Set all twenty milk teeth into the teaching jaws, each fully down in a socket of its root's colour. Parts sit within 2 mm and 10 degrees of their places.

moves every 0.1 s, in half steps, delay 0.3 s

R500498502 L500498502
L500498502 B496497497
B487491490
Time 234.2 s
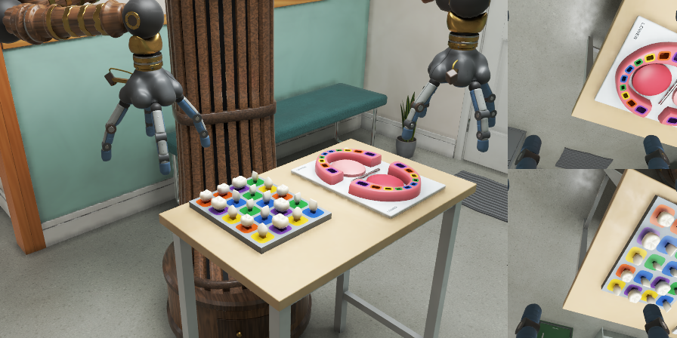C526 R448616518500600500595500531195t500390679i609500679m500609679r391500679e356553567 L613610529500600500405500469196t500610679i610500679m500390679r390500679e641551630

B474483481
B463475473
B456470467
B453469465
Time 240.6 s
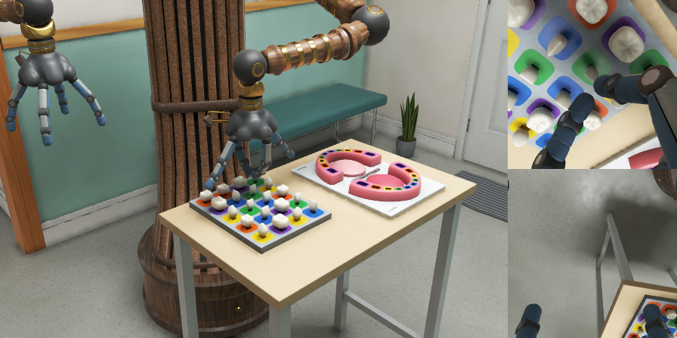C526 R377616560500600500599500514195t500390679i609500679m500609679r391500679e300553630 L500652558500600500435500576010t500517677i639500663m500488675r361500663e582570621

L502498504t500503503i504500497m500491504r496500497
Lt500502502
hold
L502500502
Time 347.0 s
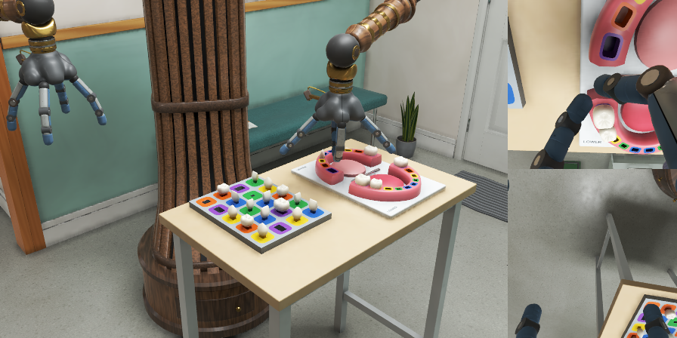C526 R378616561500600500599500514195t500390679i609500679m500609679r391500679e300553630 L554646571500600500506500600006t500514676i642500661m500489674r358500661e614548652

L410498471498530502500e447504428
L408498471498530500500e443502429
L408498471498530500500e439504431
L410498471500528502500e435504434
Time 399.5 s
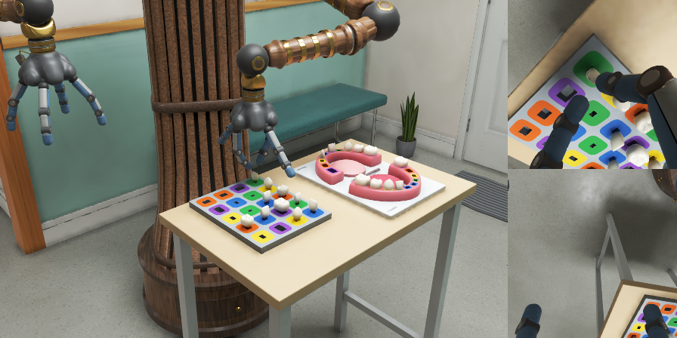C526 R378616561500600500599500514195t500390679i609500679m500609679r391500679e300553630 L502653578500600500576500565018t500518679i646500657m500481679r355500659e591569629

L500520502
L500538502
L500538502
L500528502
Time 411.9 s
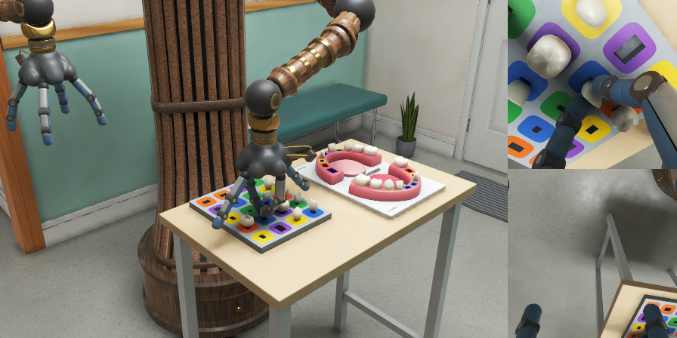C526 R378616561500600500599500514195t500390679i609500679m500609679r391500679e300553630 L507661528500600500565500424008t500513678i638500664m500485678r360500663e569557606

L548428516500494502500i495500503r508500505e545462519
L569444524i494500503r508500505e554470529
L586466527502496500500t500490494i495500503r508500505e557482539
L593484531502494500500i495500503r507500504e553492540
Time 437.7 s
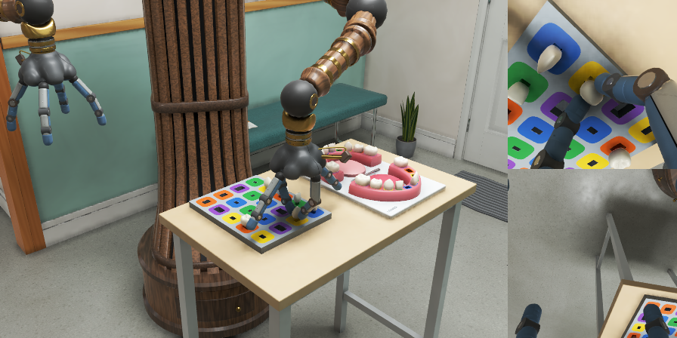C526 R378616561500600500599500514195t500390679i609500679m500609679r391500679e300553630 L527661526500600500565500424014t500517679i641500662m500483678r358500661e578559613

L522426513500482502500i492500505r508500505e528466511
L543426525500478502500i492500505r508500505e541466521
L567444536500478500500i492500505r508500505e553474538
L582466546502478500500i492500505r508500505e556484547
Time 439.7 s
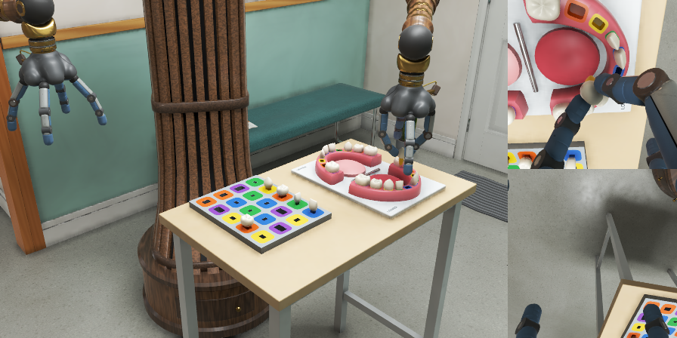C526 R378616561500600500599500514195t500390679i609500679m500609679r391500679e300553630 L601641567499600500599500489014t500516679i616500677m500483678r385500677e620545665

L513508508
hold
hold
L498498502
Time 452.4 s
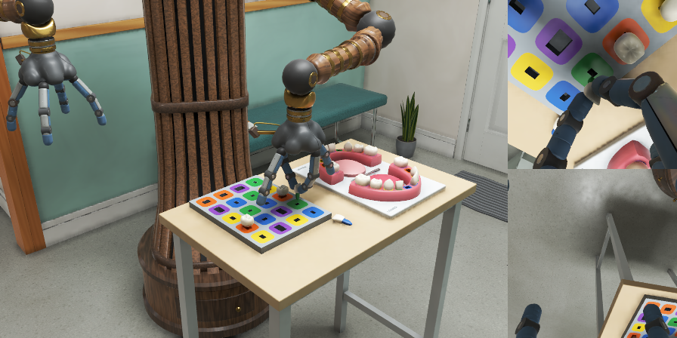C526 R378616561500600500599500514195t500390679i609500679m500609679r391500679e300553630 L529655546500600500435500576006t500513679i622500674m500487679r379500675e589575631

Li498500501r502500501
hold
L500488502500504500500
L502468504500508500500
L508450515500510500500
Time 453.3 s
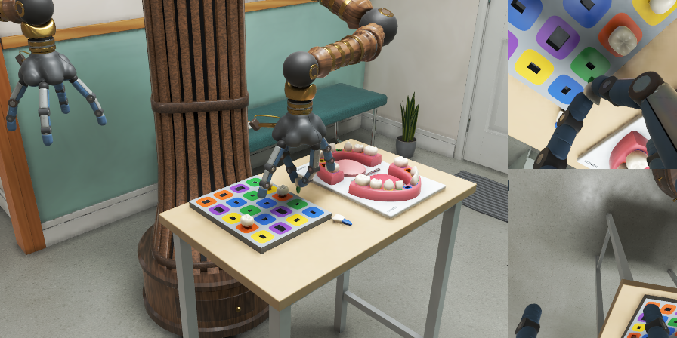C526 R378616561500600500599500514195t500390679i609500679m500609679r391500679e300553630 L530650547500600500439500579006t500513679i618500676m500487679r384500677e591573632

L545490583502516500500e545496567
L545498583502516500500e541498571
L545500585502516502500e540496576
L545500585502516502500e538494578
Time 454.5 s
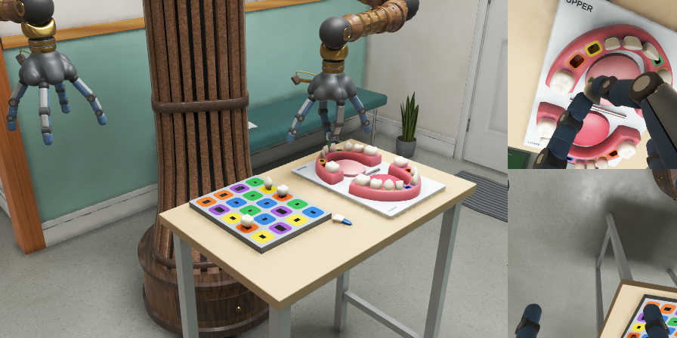C526 R378616561500600500599500514195t500390679i609500679m500609679r391500679e300553630 L557640600500600499474501597006t500513679i618500676m500487679r384500677e620564688

L522514544502512500500
L511512523502508500500
L503506510
L500500502500500500500
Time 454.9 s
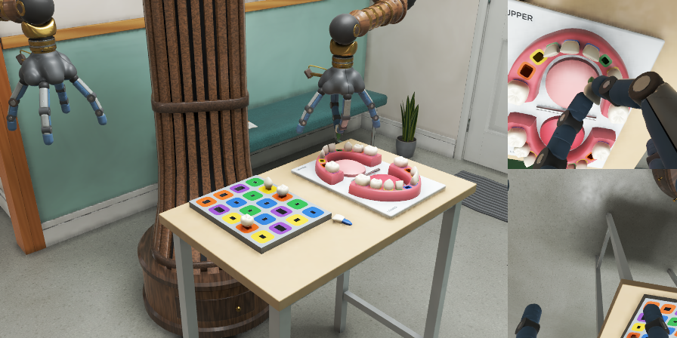C526 R378616561500600500599500514195t500390679i609500679m500609679r391500679e300553630 L565642614500600499485501599006t500513679i618500676m500487679r384500677e622561701

hold
hold
hold
hold
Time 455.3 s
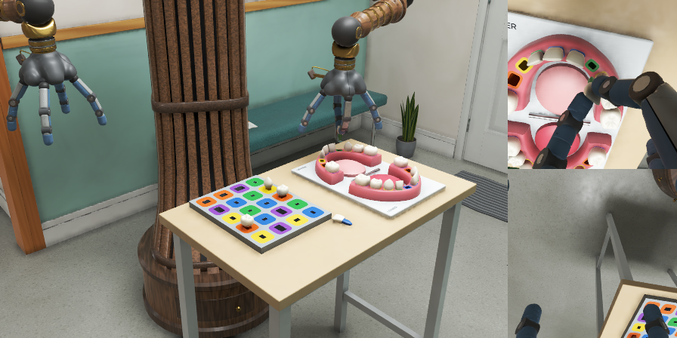C526 R378616561500600500599500514195t500390679i609500679m500609679r391500679e300553630 L566644617500600500489500599006t500513679i618500676m500487679r384500677e622560705

hold
L498500502
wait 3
L498510502
L498524502
L498530502
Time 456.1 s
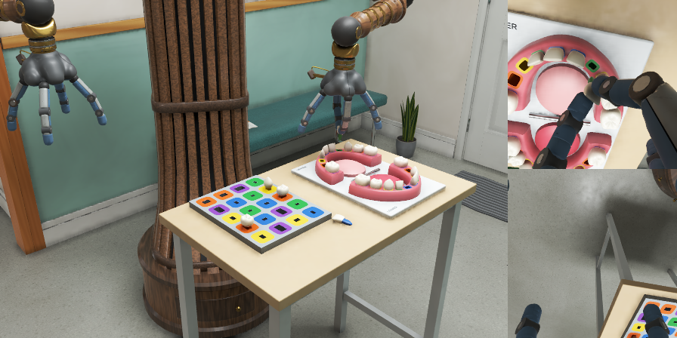C526 R378616561500600500599500514195t500390679i609500679m500609679r391500679e300553630 L566644617500600500489500599006t500513679i618500676m500487679r384500677e622560705

L500530502
L500528502
L498526502
L498524502
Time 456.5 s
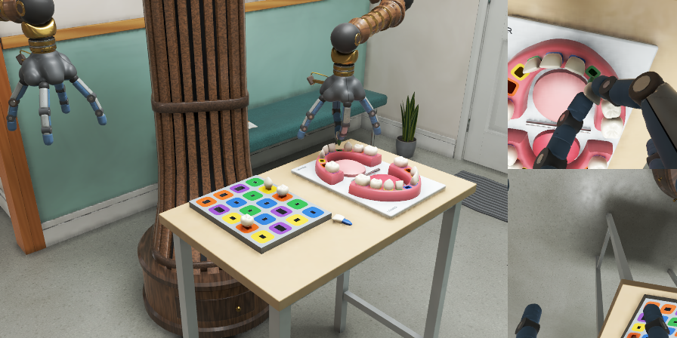C526 R378616561500600500599500514195t500390679i609500679m500609679r391500679e300553630 L566650617500600500489500599006t500513679i618500676m500487679r384500677e621564705

L500524502
L500526502
L498524502
L500516502
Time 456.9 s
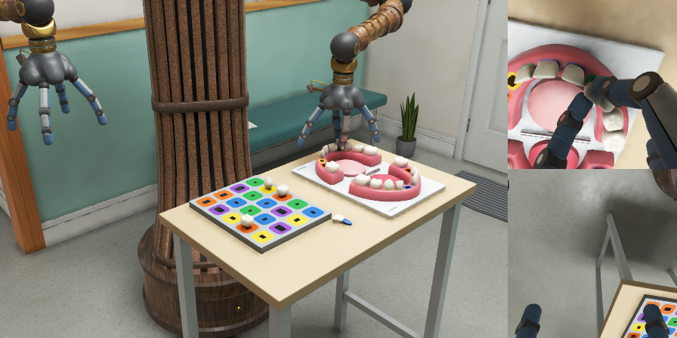C526 R378616561500600500599500514195t500390679i609500679m500609679r391500679e300553630 L566655617500600500489500599006t500513678i618500676m500487679r384500677e620566705

L500506502
hold
hold
L500502502t500495497m500507496
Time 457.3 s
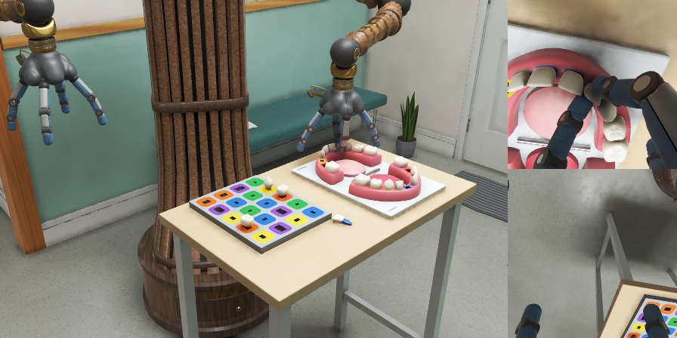C526 R378616561500600500599500514195t500390679i609500679m500609679r391500679e300553630 L566658617500600500489500599006t500513678i618500676m500487679r384500677e619568705

L500498502t500499500m500501500
L500492502t500501500m500499500
L498482500500502500500t500502500m500499500
L491464495500510500500t500502499m500498499e509476479
L480452484500518500500t500504500i505500497m500495500r494500497e511470462
L460460467500524500500t500506500i516500491m500493500r483500491e506480433
L443474449500528500500i517500490r483500490
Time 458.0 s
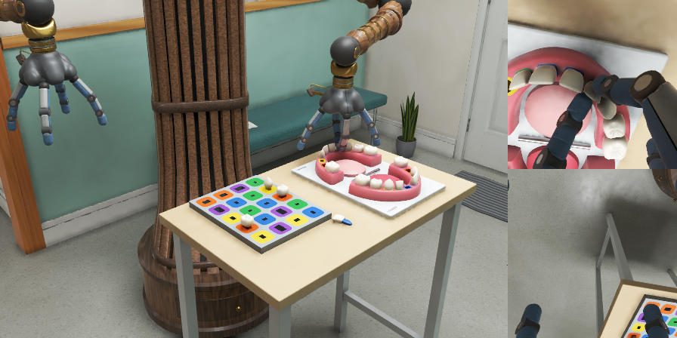C526 R378616561500600500599500514195t500390679i609500679m500609679r391500679e300553630 L565656617500600500490500600009t500515679i618500676m500486679r384500677e620565703

L434484442500530500500i516500489r484500490
L432492440500530500500i511500492r485500489
L430496442500530500500i510500492r488500491
L432498442498530500500i507500494r492500493
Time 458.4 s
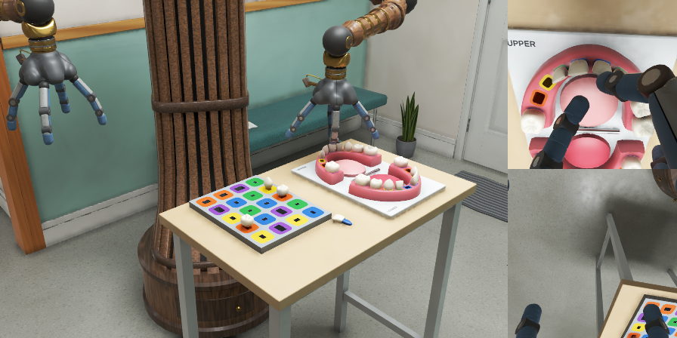C526 R378616561500600500599500514195t500390679i609500679m500609679r391500679e300553630 L558649610500600500507500600020t500520678i631500669m500480678r371500670e621563691

L432498442498530500500i504500496e469498401
L432498442498530500500e463496402
L432498442500530500500e460498406
L432500442500530502500e455500411
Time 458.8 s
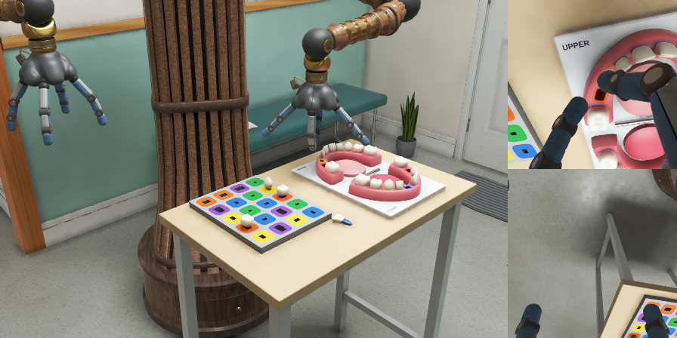C526 R378616561500600500599500514195t500390679i609500679m500609679r391500679e300553630 L543648596500600500530500595023t500521678i644500660m500479679r356500659e616564669

L432500440498530502500e451500415
L432502442498530500500e450498420
L437508445498530500500e446500426
L444514453498530500500e450502438
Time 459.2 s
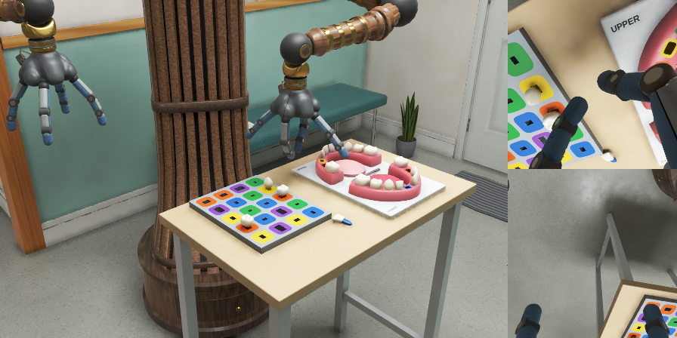C526 R378616561500600500599500514195t500390679i609500679m500609679r391500679e300553630 L525648581500600501554499584023t500521678i645500658m500479679r355500658e605563643

L462520469498526500500e463506458
L480522482498520500500e479506478
L493514495498510502500
hold
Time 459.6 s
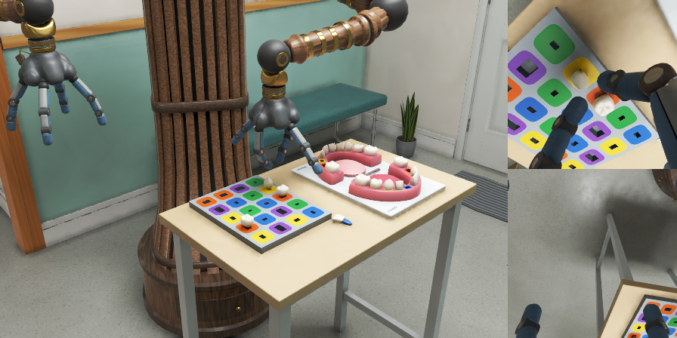C526 R378616561500600500599500514195t500390679i609500679m500609679r391500679e300553630 L513650570500600501570499571023t500521678i646500658m500479679r355500658e596563631

hold
hold
hold
hold
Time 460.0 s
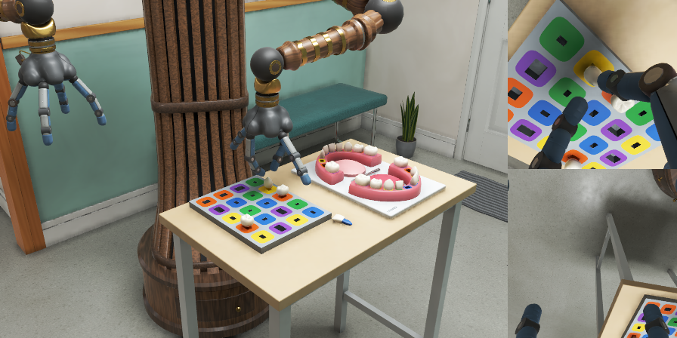C526 R378616561500600500599500514195t500390679i609500679m500609679r391500679e300553630 L510653567500600501576500565023t500521678i646500658m500479679r355500658e593563628

L502522502
L504542501
L502542502
L502528502
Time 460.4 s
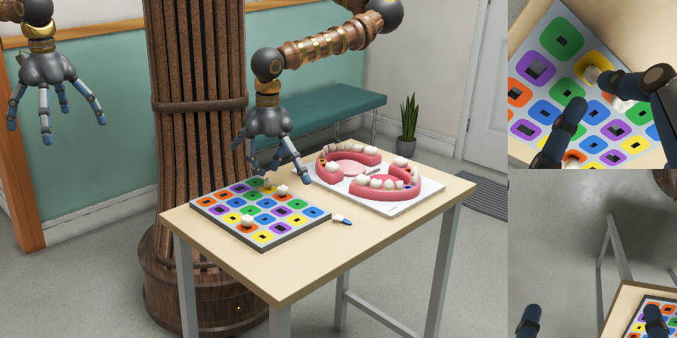C526 R378616561500600500599500514195t500390679i609500679m500609679r391500679e300553630 L510653567500600500576500565023t500521678i646500658m500479679r355500658e593564628

L500514502
L502504502
hold
hold
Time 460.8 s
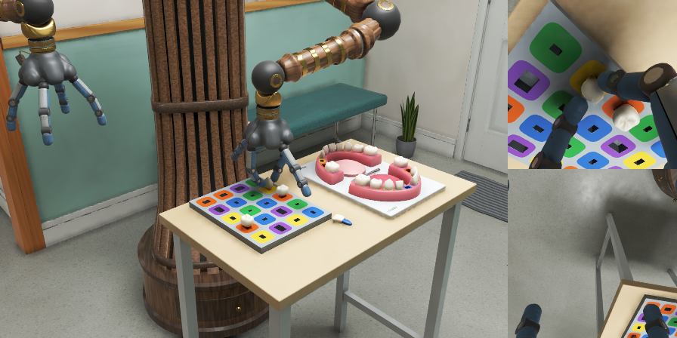C526 R378616561500600500599500514195t500390679i609500679m500609679r391500679e300553630 L511662567500600501576500565023t500521678i646500658m500479679r355500658e592568629

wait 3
L502498502
hold
L502498502
hold
hold
L500500502t500496500m500505500
L500502502
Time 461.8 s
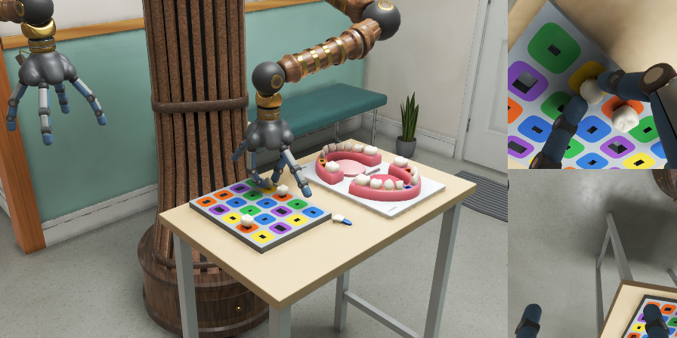C526 R378616561500600500599500514195t500390679i609500679m500609679r391500679e300553630 L511662567500600500576500565023t500521678i646500658m500479679r355500658e592568629

L502502502t500496500
Lt500499500m500501500
Lt500497498i499500501m500506497r501500501
Lt500493496i494500505m500512494r506500505
L500490502t500491494i492500506m500515491r508500506
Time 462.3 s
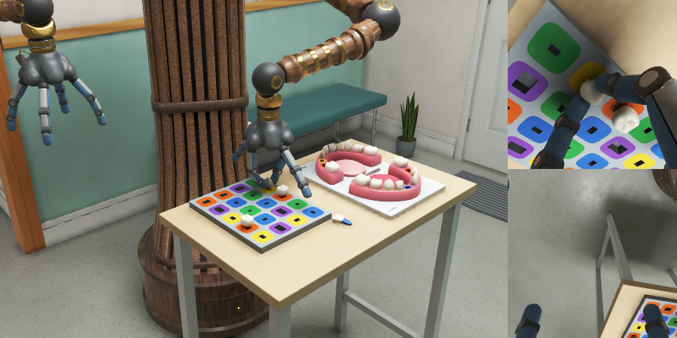C526 R378616561500600500599500514195t500390679i609500679m500609679r391500679e300553630 L511662567500600500576500565016t500518679i646500658m500482679r355500658e592569629

L500478502500502500500t500491495i492500506r508500506e501484492
L502456502498508500500t500491495i492500506r508500506e507470491
L505438505500516500500i492500505m501513493r508500505e513462494
L521428520500522500500i492500505r508500505e525454505
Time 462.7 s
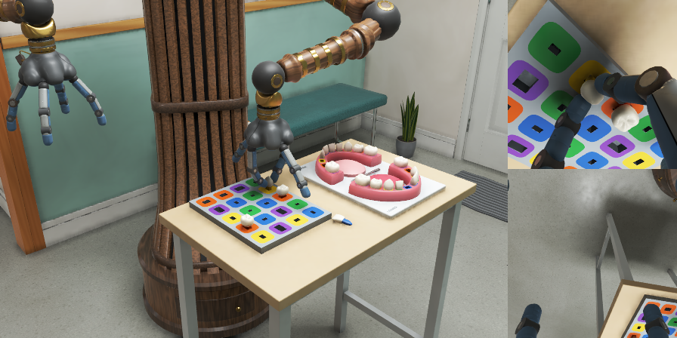C526 R378616561500600500599500514195t500390679i609500679m500609679r391500679e300553630 L511661567500600500576500565014t500517678i639500662m499484678r361500663e592568629

L538428533500526500500i492500505r508500505
L560444545500528500500i493500504r507500504
L573464555502528500500i493500504r507500504
L578484561502528500500i493500504r507500504e557468569
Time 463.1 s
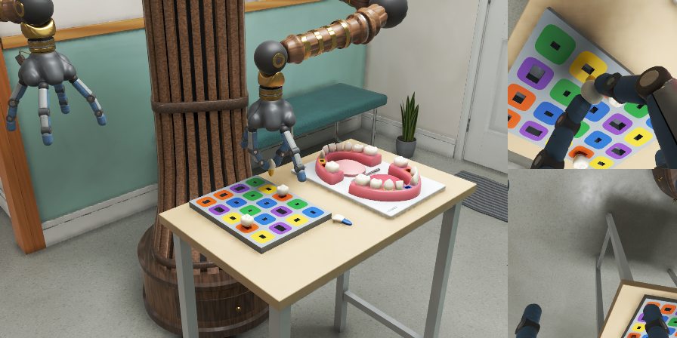C526 R378616561500600500599500514195t500390679i609500679m500609679r391500679e300553630 L514647569500600499584500554014t500517678i630500669m500484678r370500669e596560629

L578494563502528500500e554470574
L580500562502528500500i495500503r505500503e548472577
L578502561500528500500i495500503r506500503e544472581
L572504557500528500500
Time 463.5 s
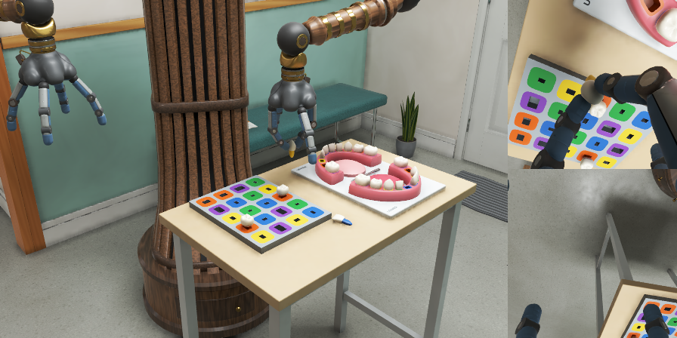C526 R378616561500600500599500514195t500390679i609500679m500609679r391500679e300553630 L531641583500600499595500532014t500517678i621500674m500484678r379500674e611550647

L563508551502526500500
L547512536502522500500
L529516523502518500500
L513510510500510500500
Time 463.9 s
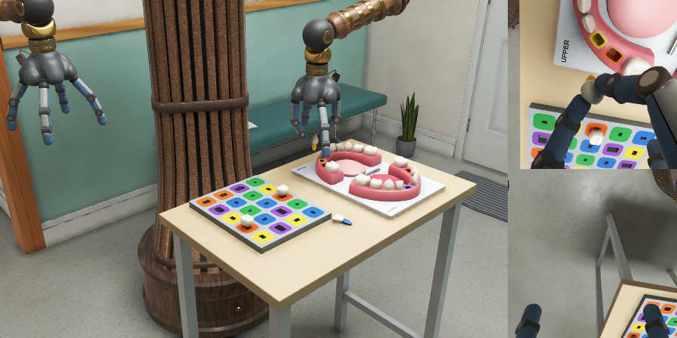C526 R378616561500600500599500514195t500390679i609500679m500609679r391500679e300553630 L547642595500600499599500510014t500517678i617500677m500484678r384500677e620544665

hold
hold
hold
hold
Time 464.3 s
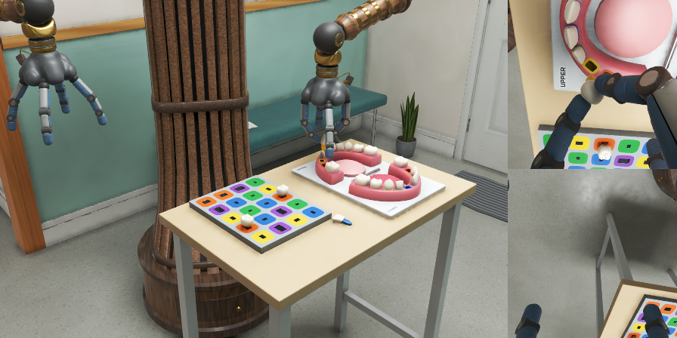C526 R378616561500600500599500514195t500390679i609500679m500609679r391500679e300553630 L551644598499600500600501502014t500517678i616500677m500484678r385500677e622543670

hold
L498498502
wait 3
L498512502
L496524502
L498530502
L500530502
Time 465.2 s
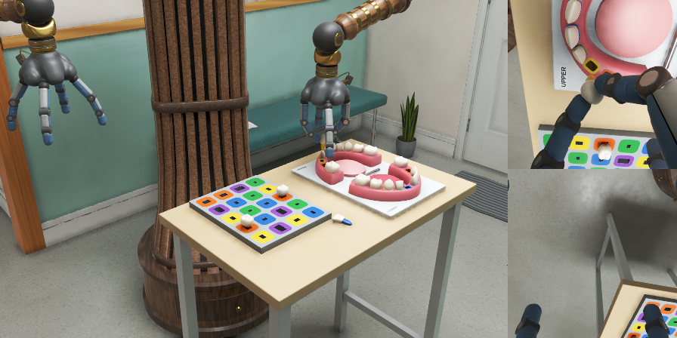C526 R378616561500600500599500514195t500390679i609500679m500609679r391500679e300553630 L551644598500600500600500502014t500517678i616500677m500484678r385500677e621544669

L498528502
L498524502
L500524502500500498500
L500526502
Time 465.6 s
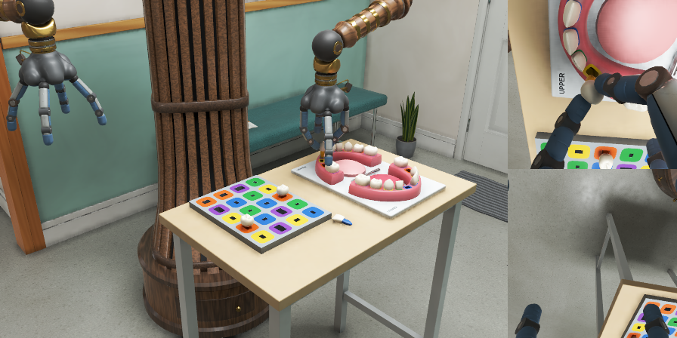C526 R378616561500600500599500514195t500390679i609500679m500609679r391500679e300553630 L551651598499600500600501502014t500517678i616500677m500484678r385500677e620548669

L500524502
L500524504
L500516504
hold
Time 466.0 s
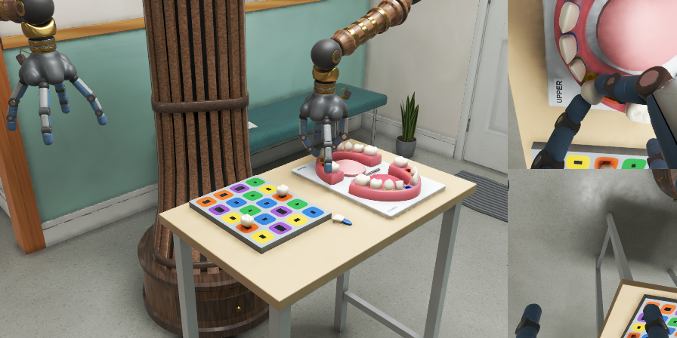C526 R378616561500600500599500514195t500390679i609500679m500609679r391500679e300553630 L550656598500600500600500502014t500517678i616500677m500484678r385500677e619552668

hold
L500502502t500495498m500507497
L500498502t500499500m500501500
L500492502t500501500m500499500
L498484500500502500500t500502499m500498499
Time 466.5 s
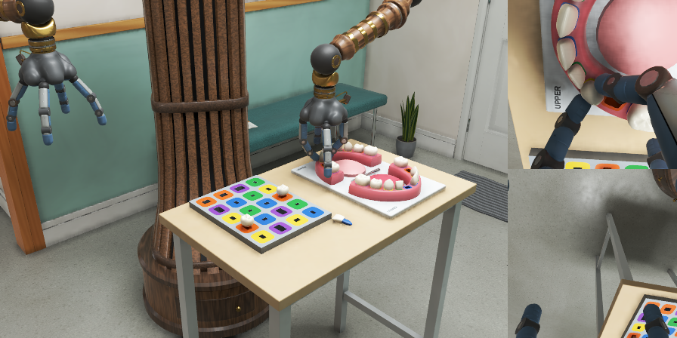C526 R378616561500600500599500514195t500390679i609500679m500609679r391500679e300553630 L550658598500600500600500502014t500517678i616500677m500484678r385500677e619552668

L493466493500510500500t500502499m500498499e499474480
L486452482500520500500t500504500i505500497m500495500r494500497e498462468
L471458461500530500500t500505501i516500491m500494501r482500491e487470445
L455474443500534500500t500505501i517500490m500494501r480500489e472484421
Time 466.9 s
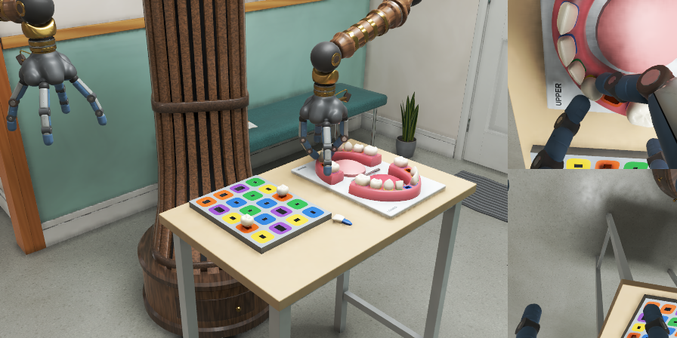C526 R378616561500600500599500514195t500390679i609500679m500609679r391500679e300553630 L550655598500600500600500499018t500519678i616500677m500482678r385500677e620550667

L447486434500536500500i516500490r481500488e465490414
L447492432500536500500i513500491r487500490e459494414
L449496434500536500500i510500492r490500492e456498419
L449498434498536502500i509500493e454498425
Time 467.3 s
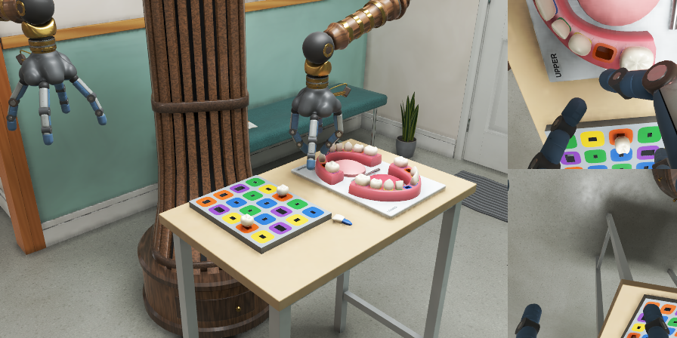C526 R378616561500600500599500514195t500390679i609500679m500609679r391500679e300553630 L541648586500600500597500474030t500525679i633500667m500476679r365500666e615544652

L449500434498536502500r497500497e451502428
L450502436498536500500r499500499
L452508438498536500500r499500499
L456514441498534500500
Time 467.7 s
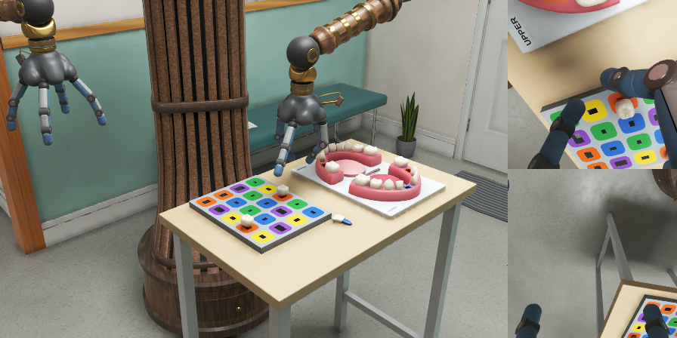C526 R378616561500600500599500514195t500390679i609500679m500609679r391500679e300553630 L530648570500600501585500448031t500525679i645500658m500475679r355500659e605544635

L468520458498530500500
L483522478498524500500
L495514495498512500500
hold
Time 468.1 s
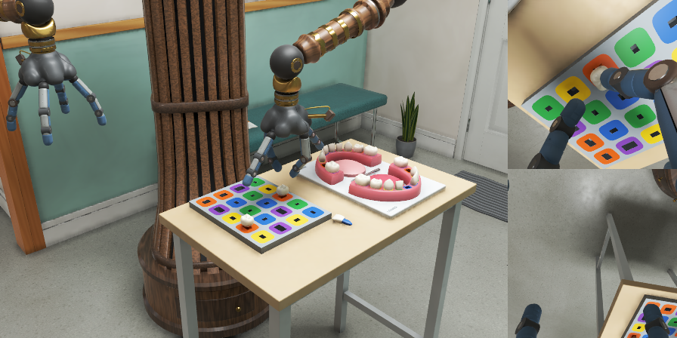C526 R378616561500600500599500514195t500390679i609500679m500609679r391500679e300553630 L521651558500600501571500429031t500525679i646500658m500475679r354500658e596545625

L500498504498500500500
hold
L502502502
L502520502
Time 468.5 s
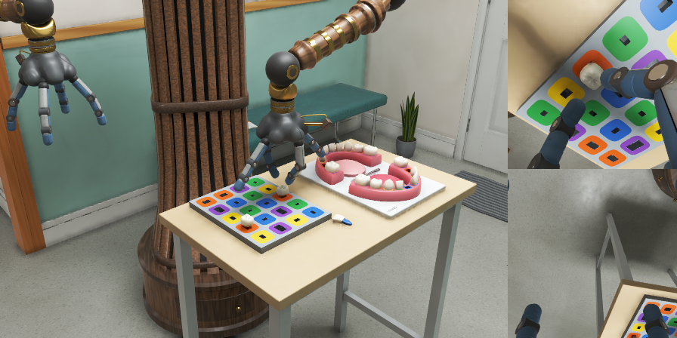C526 R378616561500600500599500514195t500390679i609500679m500609679r391500679e300553630 L519653557500600500565500424031t500525679i646500658m500475679r354500658e593547622

L502536502
L502536502e489520495
L502526502e491512495
L500514502
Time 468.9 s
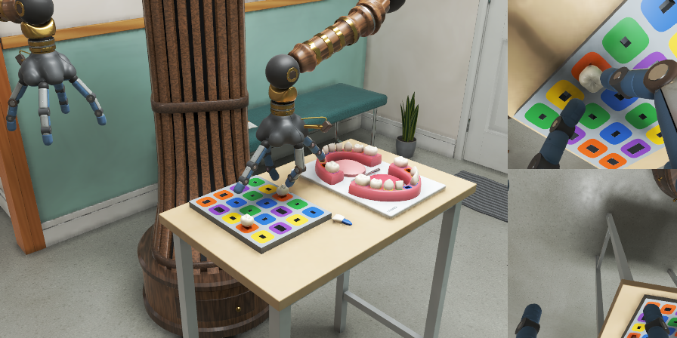C526 R378616561500600500599500514195t500390679i609500679m500609679r391500679e300553630 L519658557500600500565500424031t500525679i646500658m500475679r354500658e592550622

hold
hold
hold
L502500502t500495500m500505500
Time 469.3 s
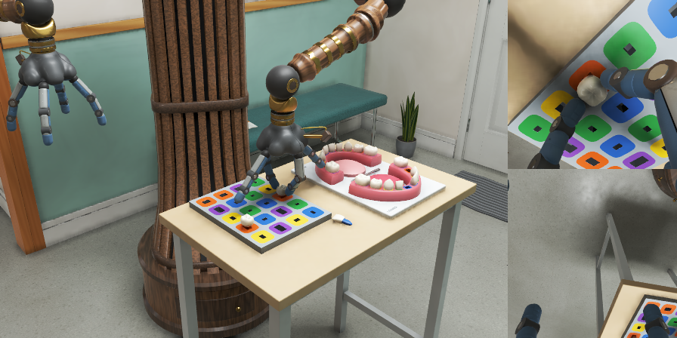C526 R378616561500600500599500514195t500390679i609500679m500609679r391500679e300553630 L520662557500600500565500424031t500525679i646500658m500475679r354500658e591551621

L502502502
Lt500495500m500505500
hold
Lt500496498i498500502m500508496r502500502
L500498502t500491494i493500506m500516491r507500506
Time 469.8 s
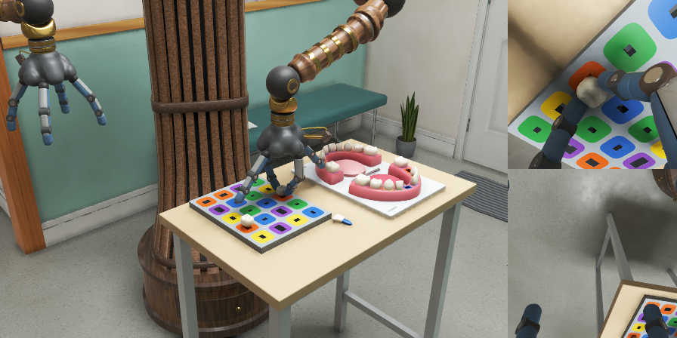C526 R378616561500600500599500514195t500390679i609500679m500609679r391500679e300553630 L520662556500600500565500424023t500521679i646500658m500478680r354500658e591552622

L500490502t500486492i492500506m500521488
L500478502500498500500i492500506r508500506
L502458504500490500500i492500506r508500506
L502442504500480502500i492500505r508500506
L509438509500472502500i492500505r508500505e515470508
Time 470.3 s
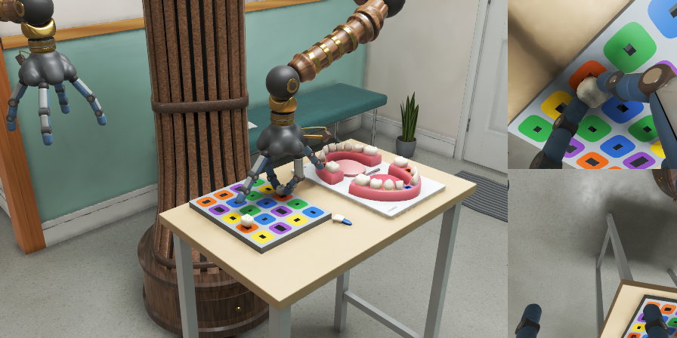C526 R378616561500600500599500514195t500390679i609500679m500609679r391500679e300553630 L520661556500600500565500424020t500520678i640500662m500480678r359500662e591551622

L519444520500466500500i492500505r508500505
L528452529500464500500i492500505r508500505
L535464538500464500500i492500505r508500505
L539474541500464500500i491500504r507500504
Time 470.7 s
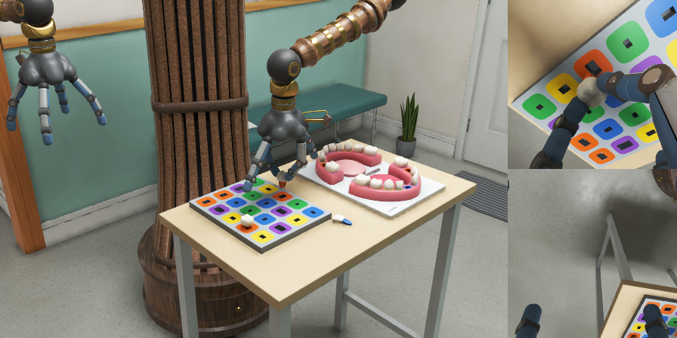C526 R378616561500600500599500514195t500390679i609500679m500609679r391500679e300553630 L520650557500600500575500434020t500519678i630500669m500480678r368500669e595546623

L544484545502466500500
L544490547502466500500i495500502e534494544
L544494547500464500500e532496546
L544498547500464500500r502500501e533500550
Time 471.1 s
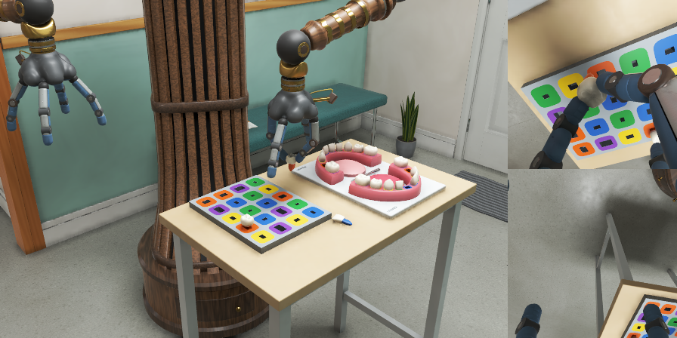C526 R378616561500600500599500514195t500390679i609500679m500609679r391500679e300553630 L528641566500600499592500460020t500519678i619500675m499480678r379500675e605542635

L544500547502464502500
L544500547502464500500
L544502547502466500500
L542504547500466500500
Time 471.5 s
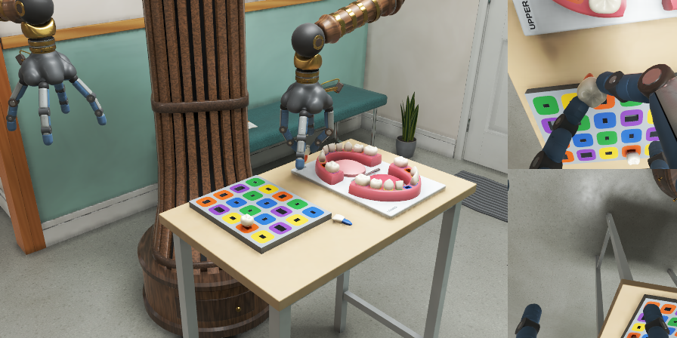C526 R378616561500600500599500514195t500390679i609500679m500609679r391500679e300553630 L537641575500600499599500483020t500519678i616500676m499480678r380500676e611541644

L542506545500466500500
L533510538502470500500
L523514525502476500500
L510510513500486500500
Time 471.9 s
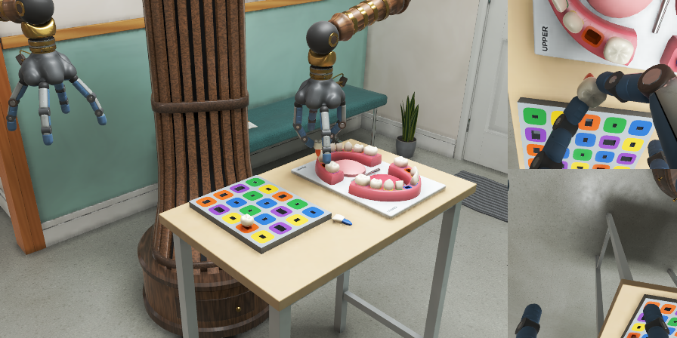C526 R378616561500600500599500514195t500390679i609500679m500609679r391500679e300553630 L547641585500600499599500511020t500519678i616500677m499480678r381500676e617543657

hold
L500498502
Le497494490
hold
